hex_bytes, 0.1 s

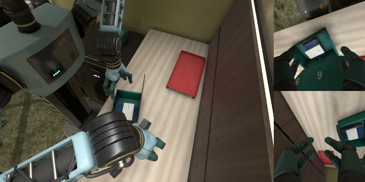R 51 425 90, 37 91 18, -77 19 61, 25, tips 19 -21 131, 19 21 131, -19 21 131, -19 -21 131. L -59 511 345, 10 99 -10, 63 2 77, 101, tips 19 59 131, 19 -59 131, -19 -59 131, -19 59 131. Base. Camera 1534, 4 84 54, 100 -4 0

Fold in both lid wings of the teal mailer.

7ED7FE8097FE8097FFC5F8008008008008008008008008008008008007FE8148038088017FF17F8008008008008008008008008008008008007C0785843
